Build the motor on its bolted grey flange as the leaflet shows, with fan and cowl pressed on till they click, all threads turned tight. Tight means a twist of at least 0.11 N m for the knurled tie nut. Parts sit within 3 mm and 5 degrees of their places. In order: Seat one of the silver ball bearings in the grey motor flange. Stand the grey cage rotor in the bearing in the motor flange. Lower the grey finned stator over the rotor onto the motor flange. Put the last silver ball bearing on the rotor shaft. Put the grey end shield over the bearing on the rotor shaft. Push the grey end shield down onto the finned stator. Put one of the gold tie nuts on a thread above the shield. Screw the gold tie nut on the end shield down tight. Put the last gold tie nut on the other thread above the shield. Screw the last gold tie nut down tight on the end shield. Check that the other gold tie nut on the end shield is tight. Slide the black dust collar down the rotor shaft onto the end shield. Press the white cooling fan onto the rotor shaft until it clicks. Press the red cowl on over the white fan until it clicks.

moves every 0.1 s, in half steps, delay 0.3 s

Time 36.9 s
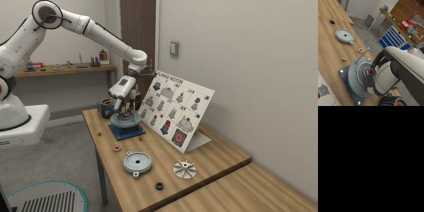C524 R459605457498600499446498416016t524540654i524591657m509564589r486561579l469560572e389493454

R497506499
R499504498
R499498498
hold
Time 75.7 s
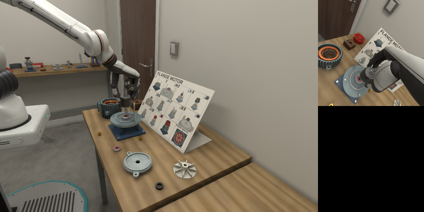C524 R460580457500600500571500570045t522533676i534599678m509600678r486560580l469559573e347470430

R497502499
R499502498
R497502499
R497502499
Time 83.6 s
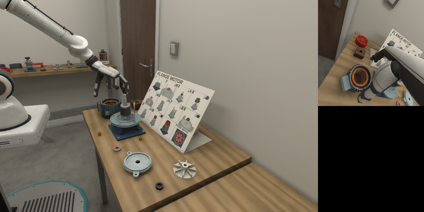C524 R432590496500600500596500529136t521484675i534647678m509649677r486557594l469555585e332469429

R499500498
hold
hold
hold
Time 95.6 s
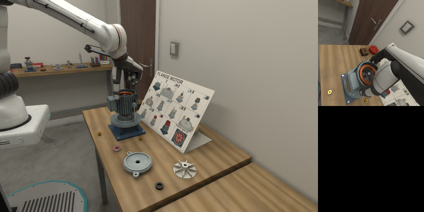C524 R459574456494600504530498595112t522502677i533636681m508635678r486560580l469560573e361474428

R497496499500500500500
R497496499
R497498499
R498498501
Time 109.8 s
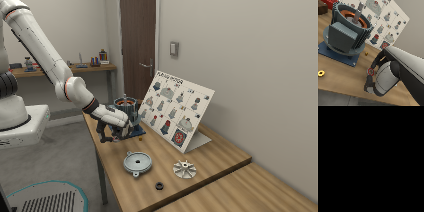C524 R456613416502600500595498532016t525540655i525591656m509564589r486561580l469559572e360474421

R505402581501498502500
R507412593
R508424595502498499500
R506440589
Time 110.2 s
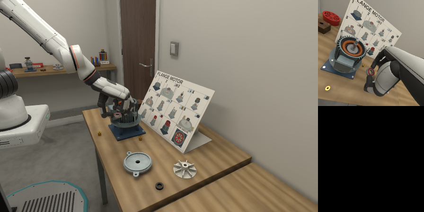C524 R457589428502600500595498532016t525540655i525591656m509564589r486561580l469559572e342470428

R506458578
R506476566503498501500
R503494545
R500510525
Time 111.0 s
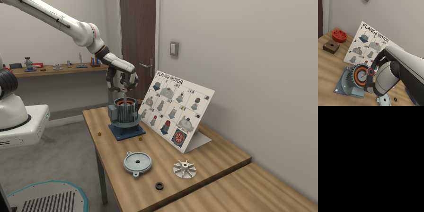C524 R459574456501600500594499534016t525540655i525591656m509564589r486561580l469559572e334469430

hold
hold
hold
R499500496
hold
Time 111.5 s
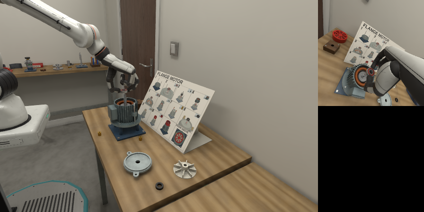C524 R459575456501600500594499534016t525540655i525591656m509564589r486561580l469559572e334469430

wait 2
R500500500
R502502499
R504504499
R504504499
R503504501503500501500
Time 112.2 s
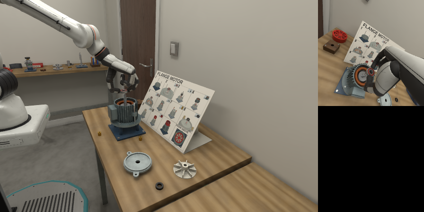C524 R459575456501600500594498534016t525540655i525591656m509564589r486561580l469559572e334469430

R503506501
R502506499
R499506498
R499508498
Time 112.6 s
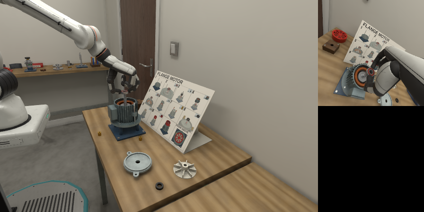C524 R460576456501600501594499534016t525540655i525591656m509564589r486561580l469559572e336469430

R499508498
R499508498
R498508501
R498508501
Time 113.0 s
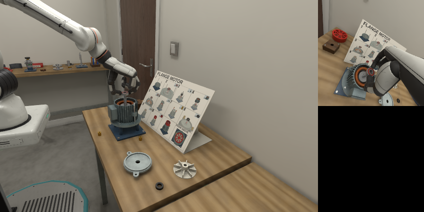C524 R461578456501600502594499534016t525540655i525591656m509564589r486561580l469559572e337469431

R498508501
R499506498
R499502498
hold
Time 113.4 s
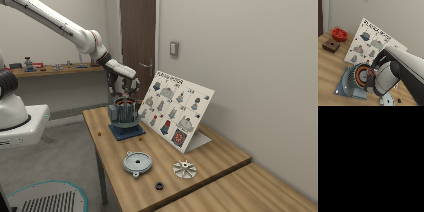C524 R460580456501600501594499534016t525540655i525591656m509564589r486561580l469559572e338469431

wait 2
R497498499
hold
R497500499
R498502501
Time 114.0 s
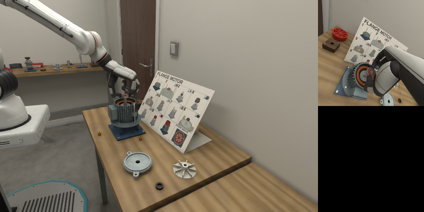C524 R460581456501600501594499534016t525540655i525591656m509564589r486561580l469559572e339469431

R498504501
hold
R499502498
R499502498
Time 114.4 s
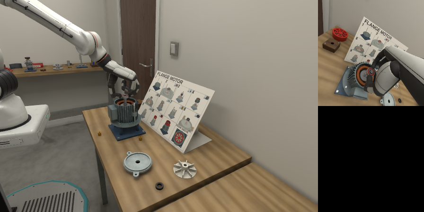C524 R460581456501600501594499534016t525540655i525591656m509564589r486561580l469559572e339469431

R497504499
R498504501
R498506501
R499508498
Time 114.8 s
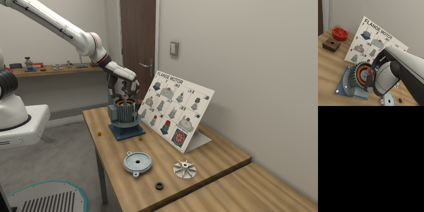C524 R460582456501600502594499534016t525540655i525591656m509564589r486561580l469559572e339469431

R500498500
R498496501
hold
hold
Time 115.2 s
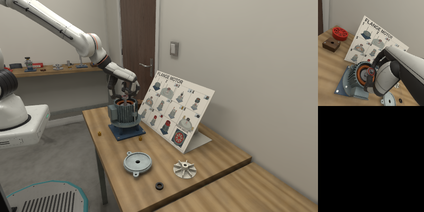C524 R460583456501600502594499534016t525540654i525591656m509564589r486561580l469559572e340469431

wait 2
Rt500504499i500497499
Rt500501500i500499500
Rt500499500i500501500
Ri500501500
Rt500498500i500502500
R499500498t500497500i500502500
Rt499494500i499506500m500500502r500499501l500499501
Rt499496500m500499508r500496504l500498505
Rm500497510r500497509l500498504
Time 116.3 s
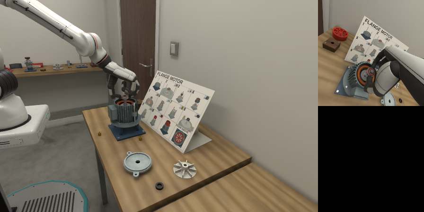C524 R460582456501600502594499534018t524538655i524593656m509564589r486561580l469559572e339470431

Rm499498510r500500507l501498508
Rt500501500m499500508r500500504l501500505
R498490501r500500503l500500504
R498482501m500501503r500500503l500500502
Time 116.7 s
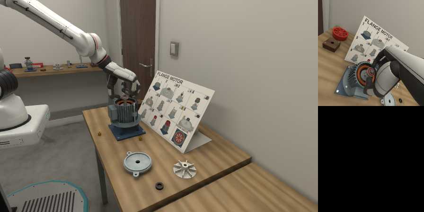C524 R460583456501600502594499534025t523533655i524598656m510562597r486557584l469557576e339470431

R499470498r500500503l500500502
R499460498r500500503
R499454498l501499502
R498454501r500499502l501499501
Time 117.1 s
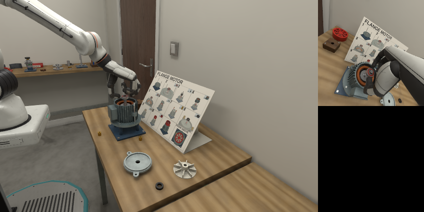C524 R460581456501600501594499534024t523534655i524599656m509562605r486558590l469557582e338469431

R500466500l501499501
R500476500
R499490498
R499494498
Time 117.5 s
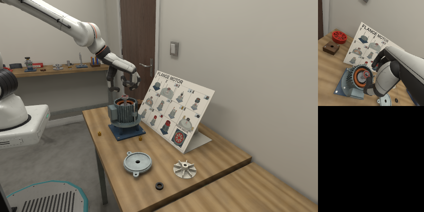C524 R460572456501600502594499534025t523534655i524599656m509562605r486557593l470556584e334469430

hold
hold
hold
Rt500497504i500505506m500500505
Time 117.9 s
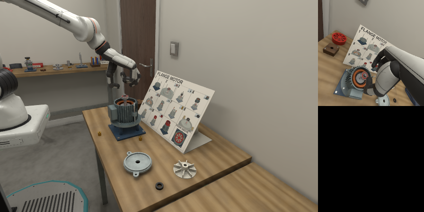C524 R460569456501600502594499534025t523534655i524599656m509562605r486557594l470555584e333469430

Rt500486516i501519518m499505529
Rt501466522i504536521m498535560
Rt500460516i506539513m499568563
Rt499466504i508527502m501579540
Rt498483498i507511498m502545512
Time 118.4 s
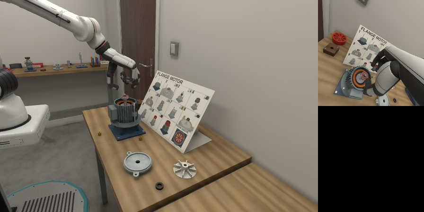C524 R460569456501600501594499534041t524525666i524613671m508563625r486557594l470555584e333469430

Rt498493498i504504499m502524500
hold
hold
R502500489t500504501i501498500m500498500
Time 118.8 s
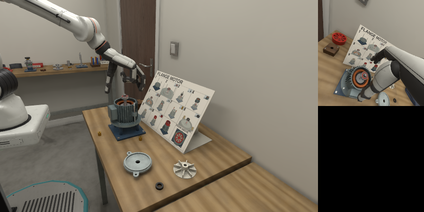C524 R460569456501600501594499534134t522486676i532643679m508641678r486557594l470555584e333469430

R508504474t500507502i500498501
R513518453500498500500t500511503i500497501m500495501r500501497l500500498
R517534435500496500500t499500500i500504499m500499500r499500500l501500500
R524548417498494501500i500502499r500500501l500500501
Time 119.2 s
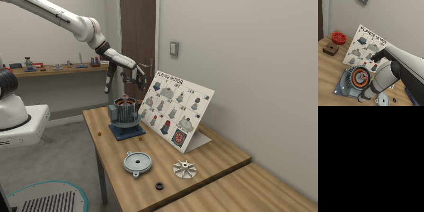C524 R461569454501600501594499534136t522487676i533644679m509647678r486557594l470555584e333469430

R527558408498492501500
R528562405498490501500
R528562405497490499500i501506498
R527562406497490499500
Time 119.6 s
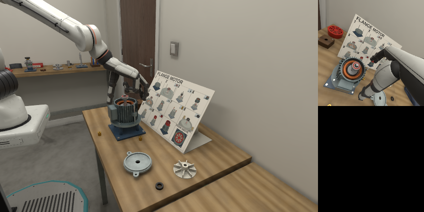C524 R465576442500600501593499537132t521490677i533644679m509644678r486557593l470555584e341470430

R527562406497490499500i501507498
R527562406497490499500
R526562410497492499500i500504499
R523556420497494499500i500502499
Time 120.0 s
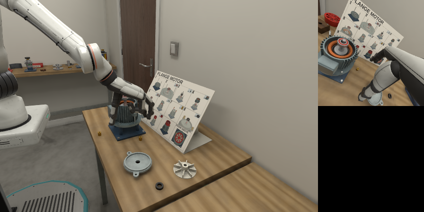C524 R472591419500600501589500545133t521488676i533641679m509645678r486557594l470555585e357473424

R519552428497494499500
R516544442
R512536456
R506526475
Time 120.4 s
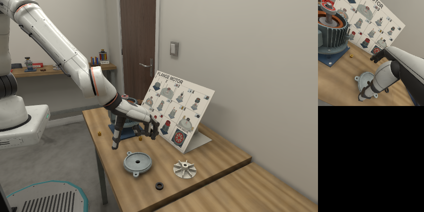C524 R477603402499600501587500550135t521488676i534645678m509645678r486557594l470555585e372480414

R502518487
R501506496
hold
R498498501500498500500
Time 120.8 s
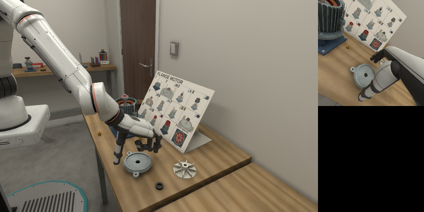C524 R480613392499600500586500552135t521488676i534645678m509645678r486557594l470555585e380486407

hold
R498498501
hold
hold
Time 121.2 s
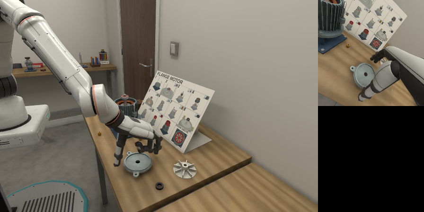C524 R480613391500600500585500552135t521488676i534645678m509645678r486557594l470555585e381487406

R497498503
R497496503
hold
hold
hold
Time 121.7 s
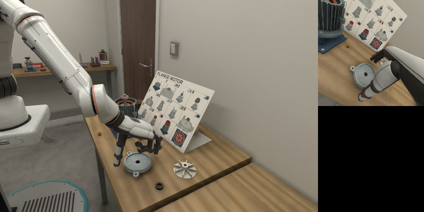C524 R480613391500600500585500552135t521488676i534645678m509645678r486557594l470555585e381487406

R499510503
R499520503
R499528503
R500528500499500498500
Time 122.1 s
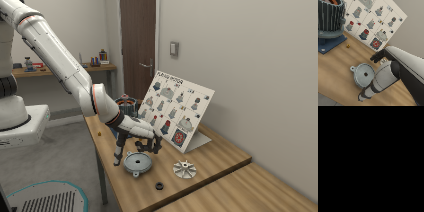C524 R480613392500600500585500552135t521488676i534645678m509645678r486557594l470555585e380486407

R498524501
R498518501
hold
hold
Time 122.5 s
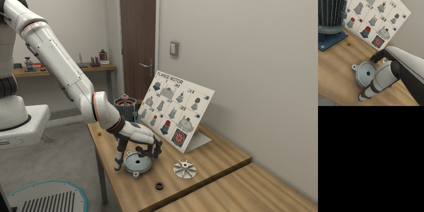C524 R480619392500600500585500552135t521488676i534645678m509645678r486557594l470555585e383489405

hold
hold
Rt500503500i500497500m500497500
Rt500505500i500494500m500495500
Rt500505500m500495500
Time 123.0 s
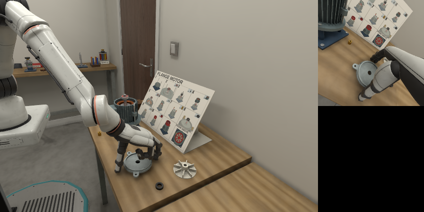C524 R480621392500600500585500552135t521488676i534645678m509645678r486557594l470555585e384490405

Rt500505500i500495500m500495500
Rt500505500i500495500m500495500
Rt500505500i500495500m500495500
Rt500505500i500495500m500495500
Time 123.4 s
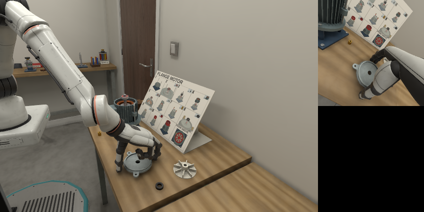C524 R480621392500600500585500552124t521494677i534639678m509640678r486557594l470555585e384490405

Rt500505500i500495500m500495500
Rt500505500i500499500m500495500
Rt500505500i500501500m500495500
Ri500497500m500498500l501500499
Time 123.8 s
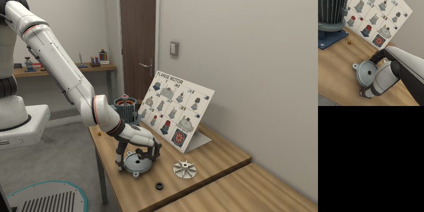C524 R480621392500600500585500552111t521500677i534633678m509634678r486557594l470555585e384490405

Rt500513501i500492501m500493500r500500497l501501497
Rt501523501i499487501m500489500r500500496l501500496
Rt501527500i499487501m500487499r500500496l501500496
Ri499486500m500487499r500500496l501501496
Rr500500496l501501496
Rr500500496
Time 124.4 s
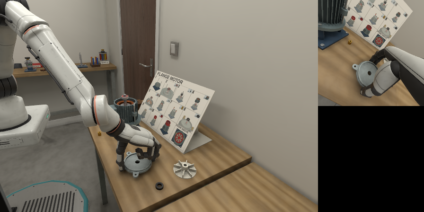C524 R480621392500600500585500552105t521504677i534630678m509631678r486557591l470556582e384490405

Rm500487499r499501496l500500497
Ri499487501r499501496l500501497
Rt501520500i499490501m500490500
Rt500507500i500497500m500497500r500500501l501500501
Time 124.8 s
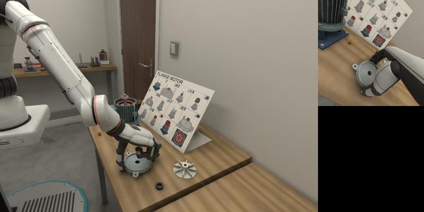C524 R480621392500600500585500552104t521504677i534630678m509630678r487557586l471557578e384490405

Rt500499500i500501500m500501500r501500503
Rt500499500i500501500m500501500
Rt500499500i500502500m500502500r500500501
Rt500498500i500502500m500502500
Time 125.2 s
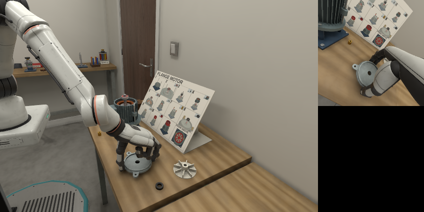C524 R480621392500600500585500552106t521503677i534631678m509631678r486557584l470557576e384490405

Rt500495500i500506500m500506500r499499501l500499502
Rt500489500i500510500m500510500r499500503l500498503
Rt500485499i500514499m500514500r499501505l500499506
Rm500511500r500501505
Rr500500503
Rr500500503l500500502
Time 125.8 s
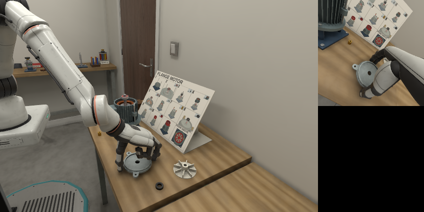C524 R480621392500600500585500552117t521498677i534636678m509636678r486557586l470556578e384490405

hold
hold
hold
hold
hold
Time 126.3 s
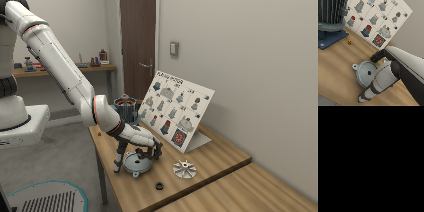C524 R480621392500600500585500552136t521485675i534649677m509649678r486557594l469556584e384490405

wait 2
R498492501
R498482501
R498472501
R498468501
R498470501
R498476501
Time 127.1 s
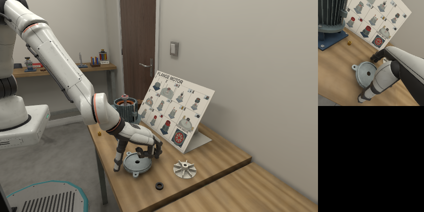C524 R480620392500600500585500552136t521485675i534648677m509649678r486557594l469556584e383489405

R498484501
hold
hold
hold
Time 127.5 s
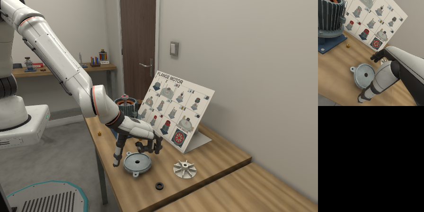C524 R480614392500600500585500552136t521485675i534648677m509649678r486557594l469556584e381487407

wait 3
R497500499
hold
R498498501
hold
hold
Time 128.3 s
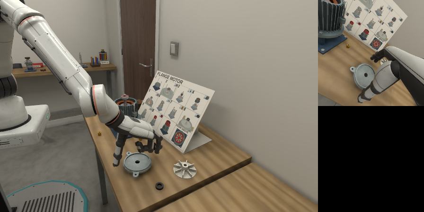C524 R480613392500600500585500552136t521485675i534648677m509649678r486557594l469556584e380487407

R498488501t500504501i499496501m500496500
R499480503
R499490503
R499510503
R498512501
hold
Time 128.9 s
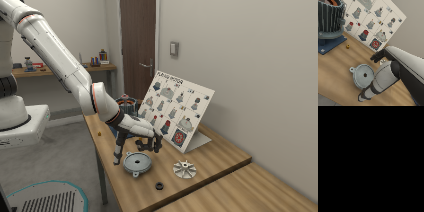C524 R480612392500600500585500552136t521487676i534646678m509647678r486557594l469556584e380486407

hold
R496508499
R495520498500498500500
R497528497
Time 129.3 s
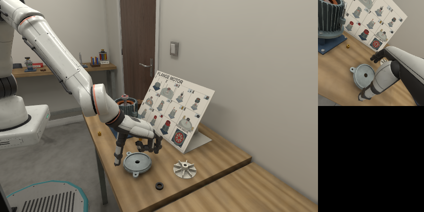C524 R481613392500600500585500552135t521489676i533645678m509645678r486557594l469556584e380486407

R497526499
R498522501
R498516501
R498508501
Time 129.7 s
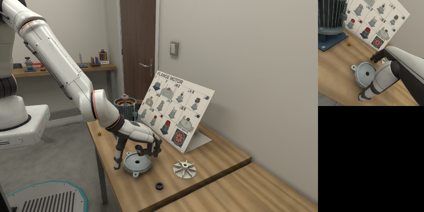C524 R480618391500600500585500553135t521489676i533645678m509645678r486557594l469556584e382488406

hold
hold
hold
Rt500506500i500494500m500495500
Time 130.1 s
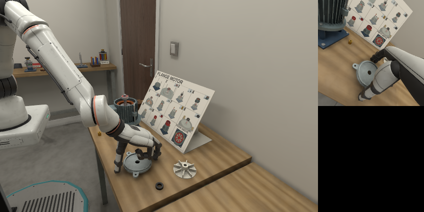C524 R480621391500600500585500553135t521489676i533645678m509645678r486557594l469556584e384490405

hold
Rt500506500m500495500
Rt500505500i500495500m500495500
Rt500506500i500495500m500495500
Rt500506500i500495500m500495500
Rt500506500i501500500m500495500
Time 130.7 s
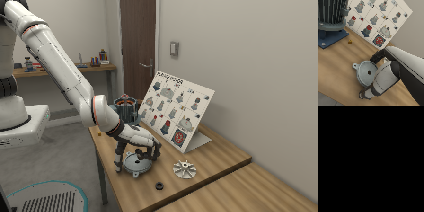C524 R480621391500600500585500553124t521494676i533639678m509641678r486557594l469556584e384490405

Rt500506500m500495500
Rt500506500i500501500m500495500
Rt500501500i500499500m500499500
Rt500510501i499494501m500495500r500500498l501500499
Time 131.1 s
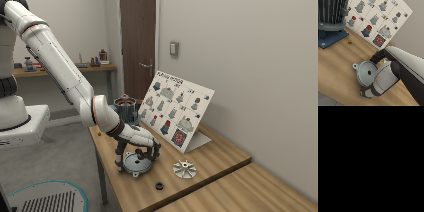C524 R480621391500600500585500553110t521502676i533634678m509634678r486557594l469556584e384490405

Rt500520500i499489501m500490499r500500496l501501496
Rt501527499i499487501m500487499r500500496
Rt501526499m500487499r500500496l501501496
Rt501527499i499487501m500485499r500500496l501501497
Rt501526499r500501496l501501497
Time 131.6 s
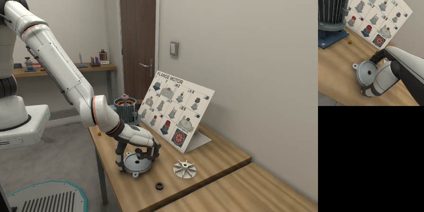C524 R480621391500600500585500553106t521506677i534633678m509633678r486557592l470556583e384490405

Rr500501496l500501497
hold
Rr499501496l500501497
R498490501
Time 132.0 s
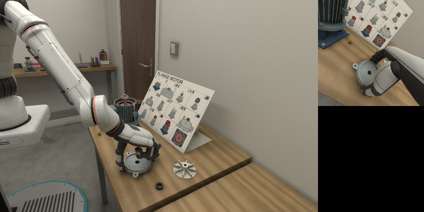C524 R480621391500600500585500553104t521506677i534632678m509632678r486558586l470558578e384490405

R498480501r500501496l500501497
R497462503500506500500
R498448507500516500500r500502498
R496434512500528500500
